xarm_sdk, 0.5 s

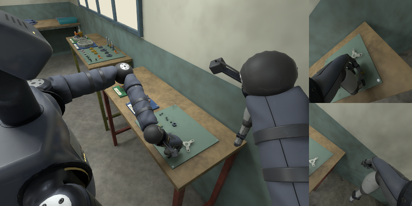R 506 -275 356, 0 0 -100, 100 0 0, 96, tips 15 -12 123, 21 106 124, 4 106 125, -13 107 122, -28 104 102. L 476 -29 8, 0 0 -100, -100 -7 0, 0, tips 18 -36 106, 19 -54 107, 7 -44 64, -10 -42 57, -22 -41 52. Base. Camera 131 -389 672, 45 67 -60, 83 -56 0
right.set_servo_cartesian([505.5, -275.2, 355.9, -179.8, 0.1, 90.2])
right.set_gripper_position(850)
right.move_thumb(14.9, -12.0, 123.1)
right.move_index(21.1, 105.6, 124.2)
right.move_middle(3.9, 106.3, 125.3)
right.move_ring(-12.5, 106.7, 121.6)
right.move_little(-28.1, 104.4, 102.2)
left.set_servo_cartesian([476.3, -28.8, 8.2, -180.0, -0.1, -86.0])
left.set_gripper_position(0)
left.move_thumb(17.7, -36.1, 106.4)
left.move_index(18.8, -54.3, 107.4)
left.move_middle(6.5, -44.4, 64.0)
left.move_ring(-9.6, -42.2, 57.2)
left.move_little(-21.7, -41.3, 51.8)
base.move(0.0, 0.0, 0.0)

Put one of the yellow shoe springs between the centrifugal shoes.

right.set_servo_cartesian([505.4, -275.1, 356.0, -179.8, 0.1, 90.2])
left.set_servo_cartesian([475.6, -28.5, 5.3, -180.0, -0.1, -86.1])
left.move_thumb(17.6, -39.3, 105.1)
left.move_index(19.1, -50.5, 105.3)
left.move_middle(6.5, -44.5, 64.1)
left.move_ring(-9.7, -42.4, 57.2)
left.move_little(-21.4, -41.4, 51.7)
